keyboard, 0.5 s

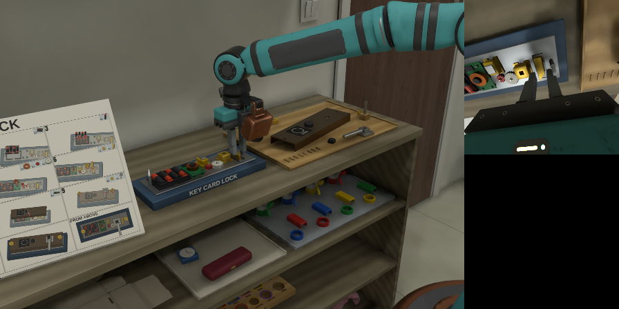R -4 531 1137, 1 100 0, 81 0 58, 21. Base. Camera 592, -2 43 90, 100 4 0

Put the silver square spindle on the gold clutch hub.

> d9 r56 w7 e3
